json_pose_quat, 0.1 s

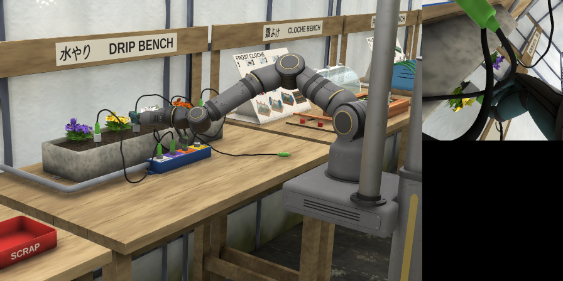R 679 224 151, 95 -31 -4, 31 95 5, 7, tips 12 29 104, 20 49 105, 4 47 105. Base. Camera -608 1556 580, 58 -77 -26, -80 -61 3
{"arm": {"position": [0.679, 0.224, 0.151], "rotation": [0.687, 0.132, 0.708, -0.093], "gripper": 0.007, "thumb": [0.012, 0.029, 0.104], "index": [0.020, 0.049, 0.105], "middle": [0.004, 0.047, 0.105]}, "base": [0.000, 0.000, 0.000]}

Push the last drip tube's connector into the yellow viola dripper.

{"arm": {"position": [0.678, 0.223, 0.145], "rotation": [0.687, 0.135, 0.708, -0.090], "gripper": 0.000, "thumb": [0.017, 0.059, 0.090], "index": [0.017, 0.034, 0.099], "middle": [0.004, 0.033, 0.098]}}
